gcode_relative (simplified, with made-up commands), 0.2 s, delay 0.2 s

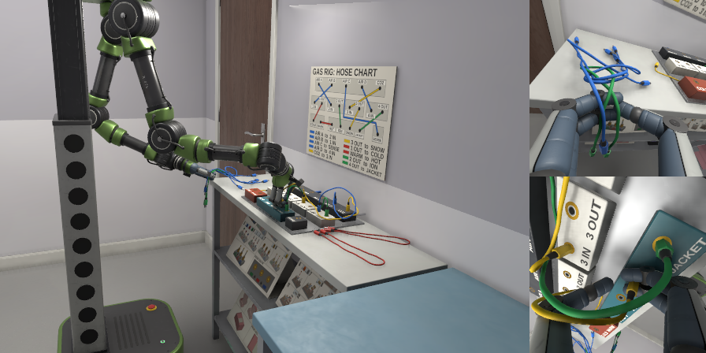R 542 -394 893, 21 25 -95, -83 -46 -30, 10, tips 0 -14 130, 12 12 130, -12 13 131. L 426 39 891, 90 -17 -40, -10 -98 19, 0, tips 0 3 129, 12 -2 131, -12 -3 130. Base. Camera -108 -1627 1334, 41 88 -24, 91 -41 3

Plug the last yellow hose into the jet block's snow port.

T1 G91 G1 X0.0 Y0.6 Z-0.4 A0.0 B0.0 C0.0 S11.3
